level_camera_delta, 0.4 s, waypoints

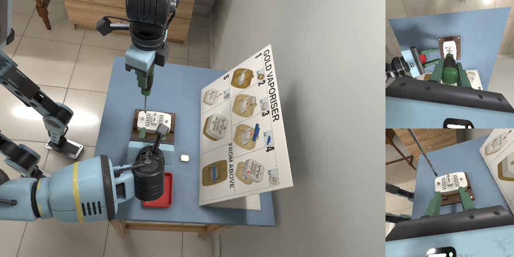R 5 664 332, 1 57 82, 100 1 -2, 42. L -23 502 399, 0 100 0, 32 0 95, 29. Camera 758, 16 87 47, 98 -18 0

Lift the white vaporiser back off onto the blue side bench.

R500500500 L522489501500599499472
